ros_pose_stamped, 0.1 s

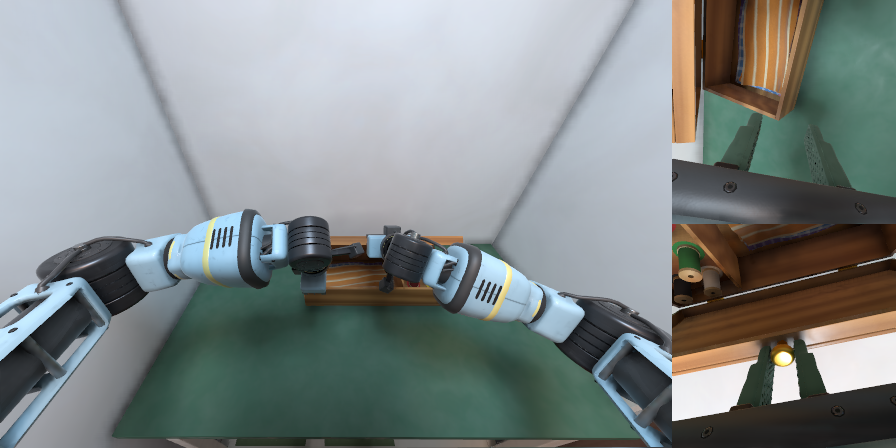R 562 -129 242, 84 -1 -54, 0 100 0, 22. L 461 42 208, 41 0 -91, -91 1 -41, 45. Base. Head 0 38. Camera 109 -1 648, 79 0 -62, 0 -100 0
right_pose: {position: {x: 0.5624, y: -0.1291, z: 0.2422}, orientation: {x: 0.001, y: 0.878, z: -0.003, w: 0.478}}
right_gripper: {position: 0.0218}
left_pose: {position: {x: 0.4608, y: 0.0420, z: 0.2085}, orientation: {x: -0.689, y: 0.694, z: -0.146, w: 0.148}}
left_gripper: {position: 0.0451}
base: {forward: 0.0000, left: 0.0000, turn_left: 0.000}
head: {pan: -0.002, tilt: 0.663}

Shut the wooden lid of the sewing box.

right_pose: {position: {x: 0.5549, y: -0.1262, z: 0.2362}, orientation: {x: -0.001, y: 0.878, z: 0.000, w: 0.478}}
right_gripper: {position: 0.0189}
left_pose: {position: {x: 0.4607, y: 0.0425, z: 0.2081}, orientation: {x: -0.689, y: 0.694, z: -0.146, w: 0.148}}
base: {forward: -0.0001, left: 0.0000, turn_left: 0.000}
head: {pan: -0.004, tilt: 0.663}
